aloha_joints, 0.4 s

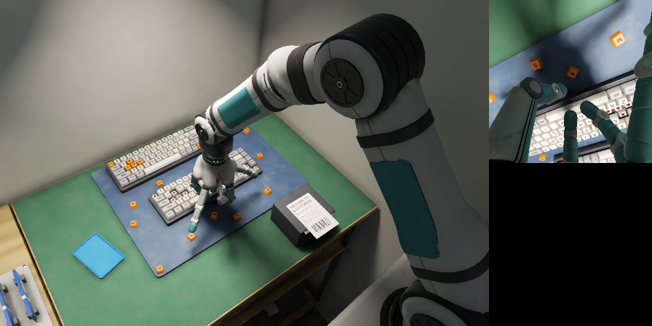R joints -3 37 106 0 37 -6, 586 29 81, 2 0 -100, 99 15 2, 26, tips 0 -21 147, 113 -37 129, 12 17 146, -12 17 146, -112 -36 129. Torso joints 763. Base. Camera 107 382 895, 48 -45 -75, -63 -77 5
[-0.053, 0.643, 1.842, 0.004, 0.638, -0.105, 0.17, 0.000, -0.021, 0.147, 0.113, -0.037, 0.129, 0.012, 0.017, 0.146, -0.012, 0.017, 0.146, -0.112, -0.036, 0.129, 0.763, 0.000, 0.000, 0.000]

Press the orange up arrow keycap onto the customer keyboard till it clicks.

[-0.053, 0.629, 1.906, -0.001, 0.603, -0.057, 0.17, 0.000, -0.021, 0.147, 0.113, -0.037, 0.129, 0.012, 0.017, 0.147, -0.012, 0.017, 0.147, -0.113, -0.036, 0.129, 0.764, 0.000, 0.000, 0.000]
